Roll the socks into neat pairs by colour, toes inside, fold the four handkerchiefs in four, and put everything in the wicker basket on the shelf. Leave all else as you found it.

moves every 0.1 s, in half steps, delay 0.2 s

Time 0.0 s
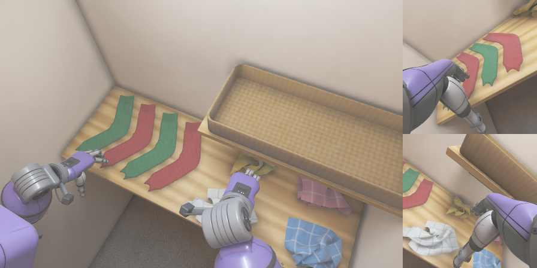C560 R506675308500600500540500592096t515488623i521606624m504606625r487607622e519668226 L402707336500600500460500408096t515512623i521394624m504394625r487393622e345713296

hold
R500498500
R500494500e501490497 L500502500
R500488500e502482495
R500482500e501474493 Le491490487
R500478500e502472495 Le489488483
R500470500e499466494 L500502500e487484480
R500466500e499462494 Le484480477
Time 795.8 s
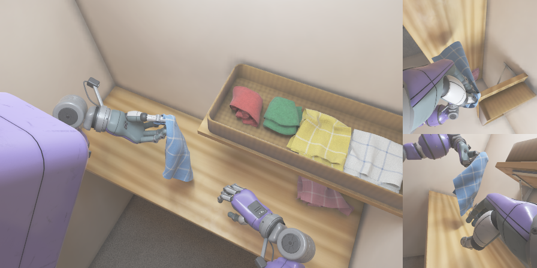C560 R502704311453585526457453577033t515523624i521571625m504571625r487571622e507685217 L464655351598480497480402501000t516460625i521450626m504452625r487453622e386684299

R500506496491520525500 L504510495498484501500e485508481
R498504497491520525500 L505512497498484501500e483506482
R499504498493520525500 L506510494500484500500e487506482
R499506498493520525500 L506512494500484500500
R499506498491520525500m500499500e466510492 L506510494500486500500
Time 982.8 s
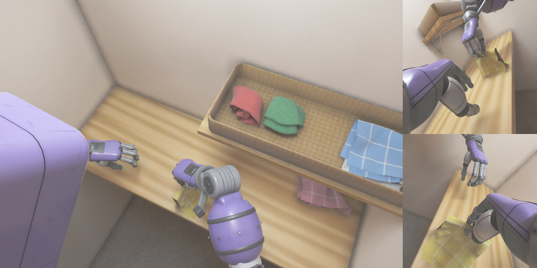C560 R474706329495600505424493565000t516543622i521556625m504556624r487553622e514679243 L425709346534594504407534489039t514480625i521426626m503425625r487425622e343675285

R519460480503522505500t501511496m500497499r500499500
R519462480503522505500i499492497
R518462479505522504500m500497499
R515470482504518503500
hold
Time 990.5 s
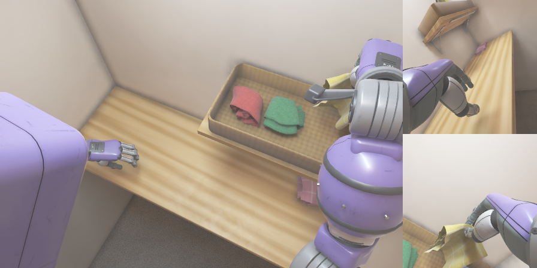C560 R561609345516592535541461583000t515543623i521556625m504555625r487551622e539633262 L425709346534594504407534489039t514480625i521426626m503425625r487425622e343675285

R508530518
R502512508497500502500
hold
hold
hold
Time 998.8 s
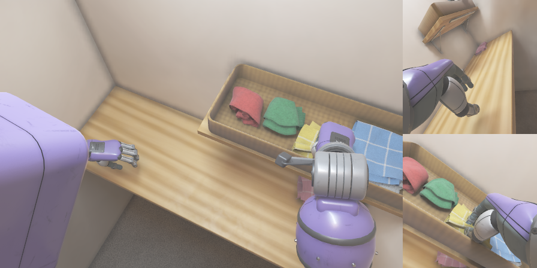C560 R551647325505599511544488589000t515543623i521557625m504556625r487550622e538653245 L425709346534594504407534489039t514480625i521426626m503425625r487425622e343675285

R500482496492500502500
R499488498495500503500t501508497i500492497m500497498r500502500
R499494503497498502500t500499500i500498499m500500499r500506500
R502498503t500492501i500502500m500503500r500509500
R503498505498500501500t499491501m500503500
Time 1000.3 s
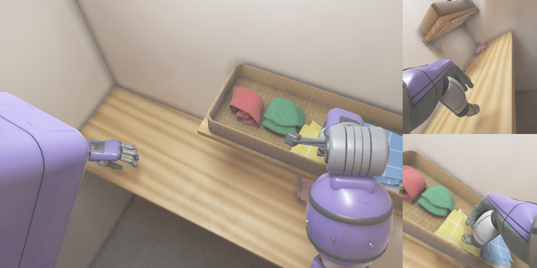C560 R552639326502600504544496590020t515529624i521564625m504565625r487565622e541645251 L425709346534594504407534489039t514480625i521426626m503425625r487425622e343675285

R502478503
hold
hold
hold
R507522508497500502500t500502500i500499500r500498500
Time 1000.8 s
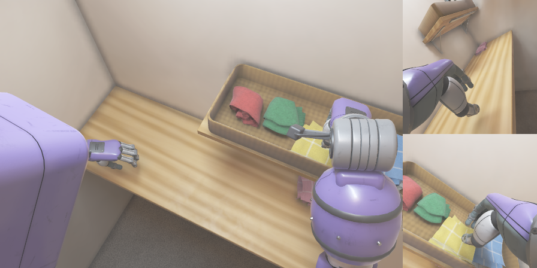C560 R552632328504600508544491590020t515529624i521564625m504565625r487565622e542641252 L425709346534594504407534489039t514480625i521426626m503425625r487425622e343675286

R513544518491500505500t501507498i500497499m500499499r500496500
R517558522488500507500t500504500i500496500m500495500r500496500
R516554521489500504500t500505499i500498500m500499500
R511546515490500503500t501508498i500496499m500498500
R505536509493500504500t500498500i500501500
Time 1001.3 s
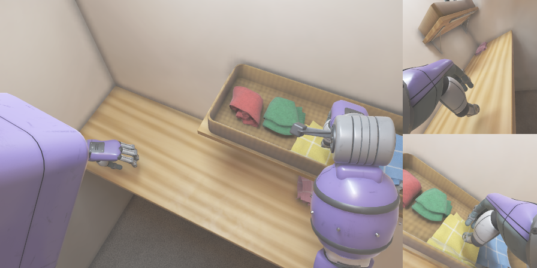C560 R555641331500600502544498590013t515534624i521561625m504563625r487562622e540643253 L425709346534594504407534489039t514480625i521426626m503425625r487425622e343675286

R503530505495500503500t500503499i500497499m500498499
R502528503495500503500t499495502i500501501m500499501
R501522502t500501500i500499500m500500501r500496500
R500516500t501507498i500497499m500498500
R500510500t500498501i500501501m500499500r500501500
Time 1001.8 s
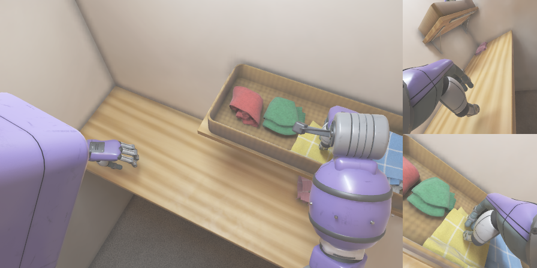C560 R556649332498600496544505590009t515537623i521559625m504561624r487561622e539645254 L425709346534594504407534489039t514480625i521426626m503425625r487425622e343675286

R500510500i500501501
R500508500r500503500
Ri500503501
Rt500499500
Ri500504501
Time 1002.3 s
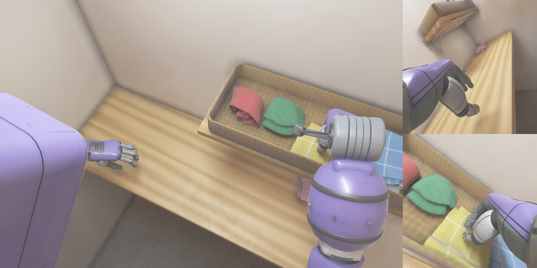C560 R556651333498600496544504590010t515534625i521558625m504560625r487561622e539646253 L425709346534594504407534489039t514480625i521426626m503425625r487425622e343675285

Rm500501501
R503508505i500505501
R506508510
R508508514i500506501
R508508514
R506508515i501507502m500504502
R506508515i501507502
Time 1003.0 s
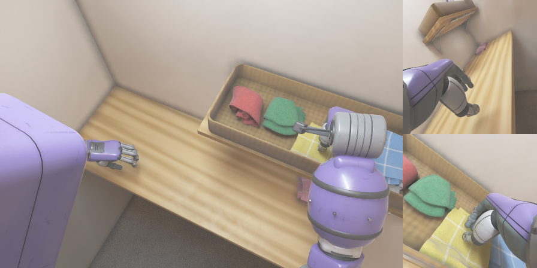C560 R557651334497600496544505590010t515533625i521558624m504558624r487561622e539645255 L425709346534594504407534489039t514480625i521426626m503425625r487425622e343675285

Ri501508502m500505502
Ri501508502
R502508503m499505502
Rm499505502
Ri500508503
Rm500505503
R501508502t500499500i500508502m500506502
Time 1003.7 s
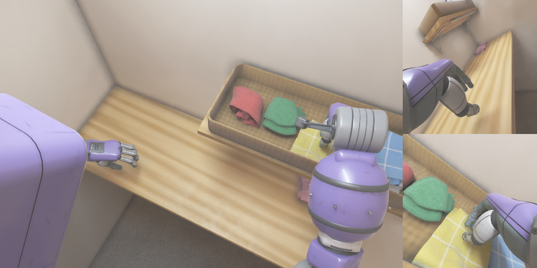C560 R558651336498600496544504590012t515533625i521560625m504560625r487561622e538644256 L425709346534594504407534489039t514480625i521426626m503425625r487425622e343675285

R501500502500500500500i501509502
R501492502502500499500m500506502r500501500
R501484502503500498500m500504501
R501476497503500498500t500498500i500503500m500502500r500502500
R499464494507500496500i499497499m500498499r500502500
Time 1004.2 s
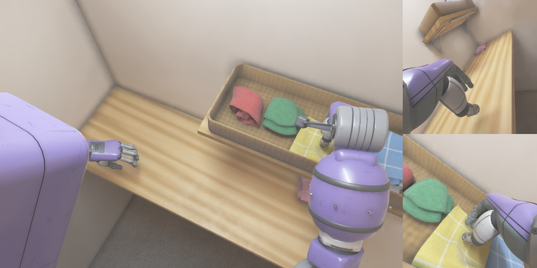C560 R558650337498600497544503590019t515532625i522568627m504566627r487562622e538644256 L425709346534594504407534489039t514480625i521426626m503425625r487425622e343675285

R499452489510500494500t500498500i499496498m500498498r500502500
R498446488513500495500t500498500m500499499r500502500
R499446487513500495500t500498500i500499499r500502500
R498454485513496495500t500498500i500501500m500501500r500502500
R496458481512492493500t500497500i500502500m500502500r500503500
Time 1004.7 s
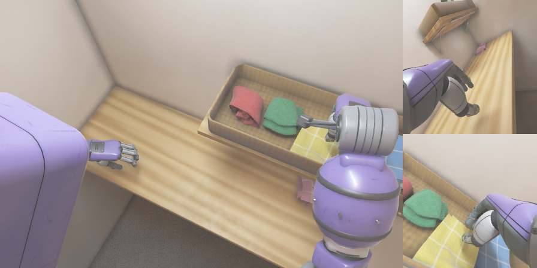C560 R558638334503600507544493590020t515530624i521565625m504565626r487565622e540641255 L425708346534594504407534490039t514480625i521426626m503425625r487425622e343675286

R495462480510488494500r500502500
R496464481510488497500
R498478488506494499500
R498492497502498499500
hold
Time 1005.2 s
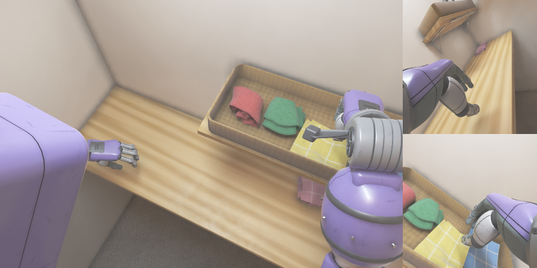C560 R557628330506598516536483592025t514527624i521566625m504567626r487567622e542640251 L425708346534594504407534490039t514480625i521426626m503425625r487425622e343675286

hold
R500502500
hold
R514506497498502501500t501503500i500499500m500499500r500498500
R542516493493506504500t501509498i500496499m500497499
R563524490488510507500t500505500i500495500m500495500r500495500
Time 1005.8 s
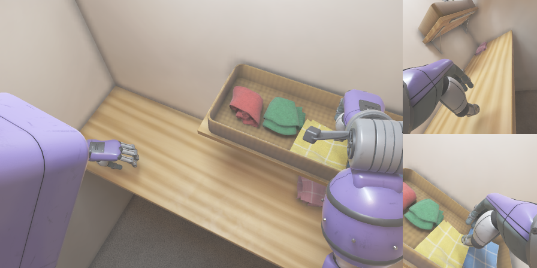C560 R558628330506599516536483592024t515527624i521566625m504567626r487567622e543640251 L425709346534594504407534489039t514480625i521426626m503425625r487425622e343675285

R569528489487512505500t500504499i500497499m500498499
R565530489487510505500t500498501i500500501m500499500r500498500
R558536488489506504500t500501500i500499500m500499500r500499500
R553540488490502503500t501505499i500497500m500498500r500499500
R552544487492500502500t500499500i500499500m500500501
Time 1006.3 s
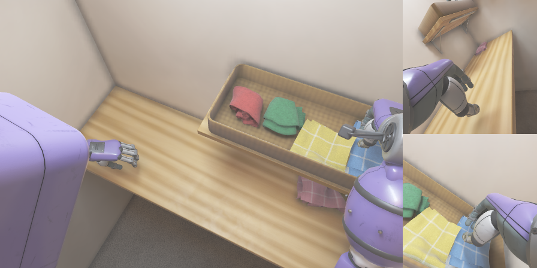C560 R573636327501600505544495590016t515532624i521563626m504563625r487563622e544637250 L425709346534594504407534489039t514480625i521426626m503425625r487425622e343675285

R540540489493500504500t500505499i500496499m500499500r500499500
R520534495493500504500t499498501i500500501m500499500
R504528500494500501500t500504499i500497499m500498499
R499528503496500500500t500497501i500501500m500499500
R500524500497500502500i500501500
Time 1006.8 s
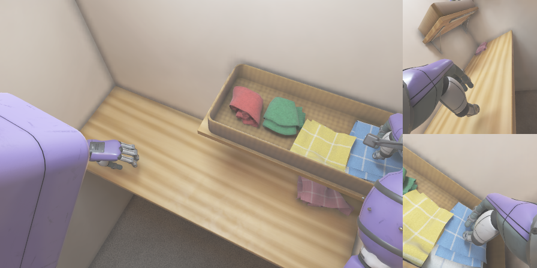C560 R581645325498600498544502590011t515535624i521560625m504561625r487561622e544637249 L425709346534594504407534489039t514480625i521426626m503425625r487425622e343675285

R500518500t500497501
R500510500
R498510501
R500508500
hold
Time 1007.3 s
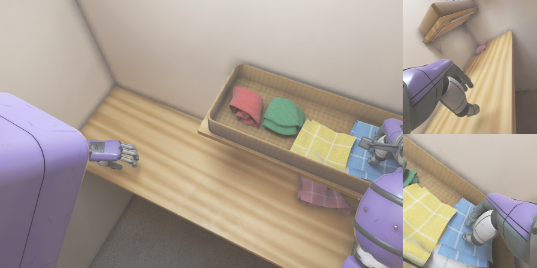C560 R581650325497600496544504590013t515533624i521561625m504561625r487561622e544639249 L425709346534594504407534489039t514480625i521426626m503425625r487425622e343675286

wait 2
R499504503
R500506504
R500506512
R502504515
R501504518
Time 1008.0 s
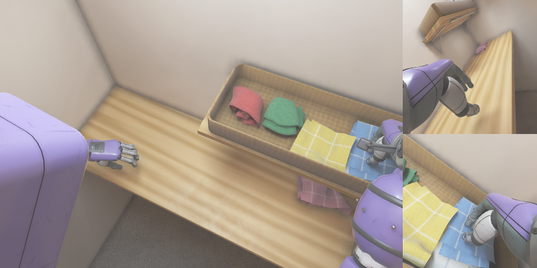C560 R581651325498600496544504590012t515533624i521560625m504560625r487561622e544639249 L425709346534594504407534489039t514480625i521426626m503425625r487425622e343675286

R501504518
R501502518
R503502517i501503501
Rt500501500m500502501
hold
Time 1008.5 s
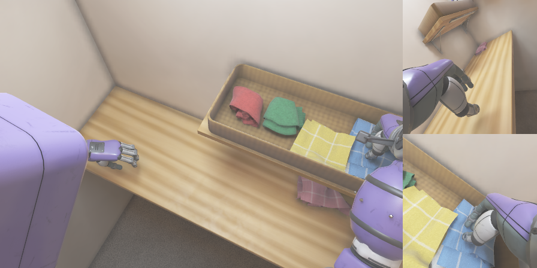C560 R582651329498600496544504590012t515533624i521559625m504560625r487561622e543638252 L425709346534594504407534489039t514480625i521426626m503425625r487425622e343675285

R499504503i500503501
Ri500504501
R498502501
R499496498
R501490497502500499500
R501484497503500498500
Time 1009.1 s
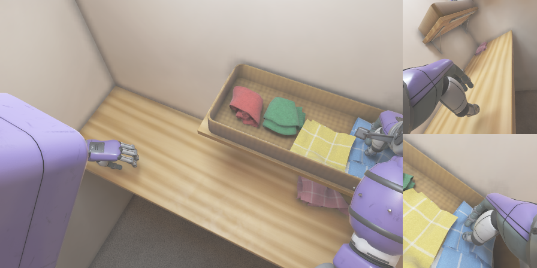C560 R581650330498600496544504590012t515534625i521561626m504561625r487561622e543637253 L425709346534594504407534489039t514480625i521426626m503425625r487425622e343675285

R499480494503500498500i500499500m500499500r500499500
R495474487503500498500i500497500
R491468480t500501499i500497499r500498500
R489466476502500499500t500501500m500499500r500499500
R490466478
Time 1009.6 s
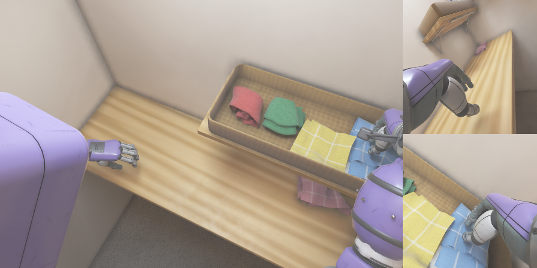C560 R581645328499600499544501590012t515534624i521561626m504561626r487560622e544637251 L425709346534594504407534489039t514480625i521426626m503425625r487425622e343675286

R495480487
R499492494
R500500500500500500500
hold
R499502498t500502500i500498500m500497500r500498500
R491506489495500503500t500503499i500499500m500498499
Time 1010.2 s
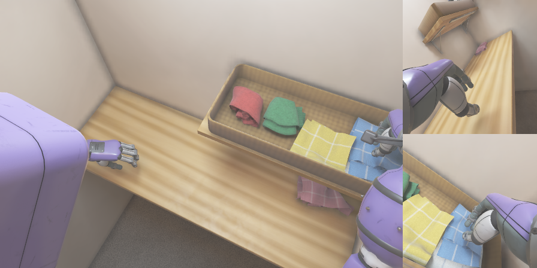C560 R579640325500600500544500590010t515534624i521560625m504560626r487560622e545636250 L425709346534594504407534489039t514480625i521426626m503425625r487425622e343675286

R483510478490500506500t501508498i500497499m500497499r500495500
R475514473488500507500t500504500i500496500m500495500r500495500
R475516473488500507500r500495500
R483518478487500505500t499501501m500495500r500496500
R491520484487500505500t499503500i500496500m500496499r500497500
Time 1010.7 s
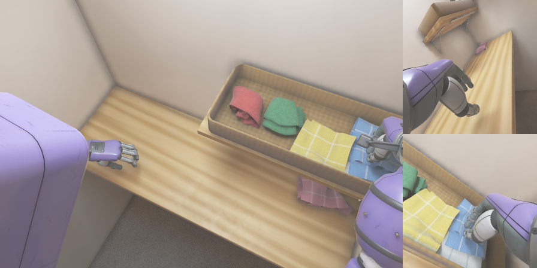C560 R575643319496600492544509589000t516540624i521556625m504554626r487554622e545638247 L425709346534594504407534489039t514480625i521426626m503425625r487425622e343675286

R495522487488500507500i500496500m500497500
R494524490490500506500t500501500i500498500m500499500
R495522491493500504500t501507498i499497499m500498500
R497520495t502514495i499493497m500496498
R501518497t502518493i499491496m501495497
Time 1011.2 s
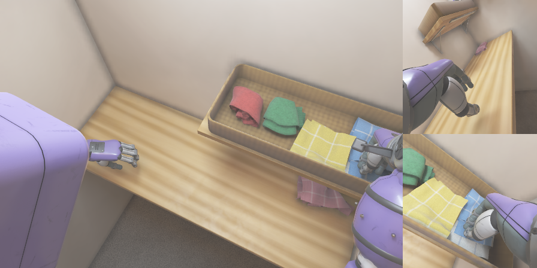C560 R573648316491598483543519588000t515542624i521553625m504551625r487551622e545639247 L425709346534594504407534489039t514480625i521426626m503425625r487425622e343675286

R500516500t501509497i500495498m500497499
R499510498t501505499i500497499m500499500r500496500
R500504500t502511496i499493498m500497499
R499504503t502516493i499491496m501496497
R499504507m501495497
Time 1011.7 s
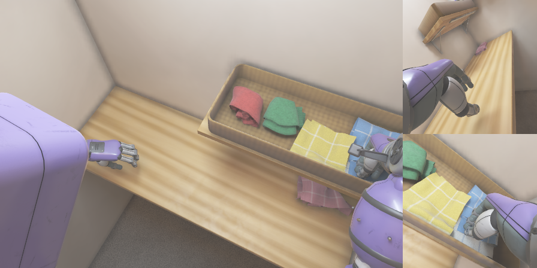C560 R573651315491598483543519588000t515544624i521553625m504550625r487548622e545640246 L425709346534594504407534489039t514480625i521426626m503425625r487425622e343675286

R499504510i499491496
R500504512
R498504513
R500504512
R501504513
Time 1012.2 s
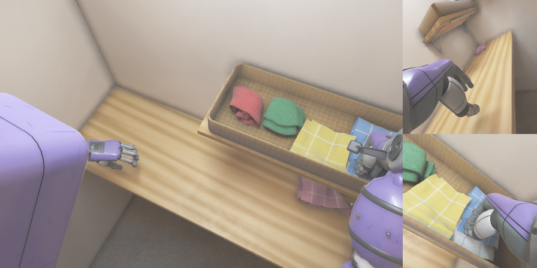C560 R573651317491598483543519588000t514545623i521552625m504549625r487547622e544640247 L425709346534594504407534489039t514480625i521426626m503425625r487425622e343675285

R500502512
R500502509
R500504504
hold
hold
